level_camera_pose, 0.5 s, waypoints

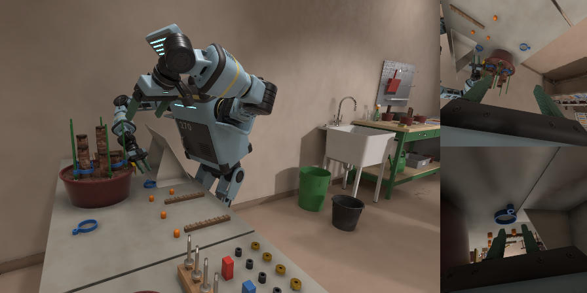R -377 468 1219, 60 71 -36, 52 -1 85, 33. L -209 94 685, -53 76 38, -59 0 -81, 88. Base. Camera 1301, 1 25 97, 100 -4 0
R406617555560571464552499585033 L448524421447576538441500419088 B500500500

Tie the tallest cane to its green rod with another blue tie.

R406630555560571464552499585034 L448524421448576538441500419088
